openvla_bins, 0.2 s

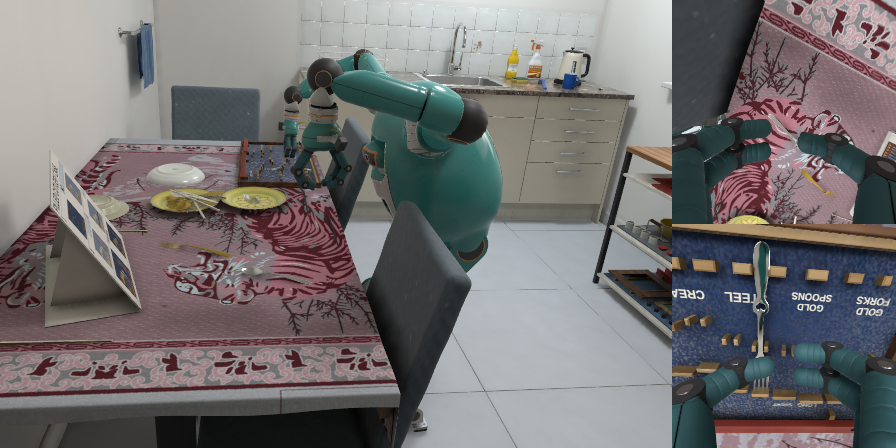R -188 -260 2214, -12 94 33, 26 35 -90, 16, tips 0 -17 129, 12 16 131, -12 16 130. L -34 -75 1222, -6 92 39, -87 15 -48, 21, tips 0 20 130, 12 -18 130, -12 -18 130. Base. Camera 690, 6 -92 -38

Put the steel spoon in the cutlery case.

125 127 82 136 80 109 38 128 127 128 128 128 128 128 129 128 128 128 128 128 128 128 44 128 128 128 128 128 128 128 128 128 128 128 128
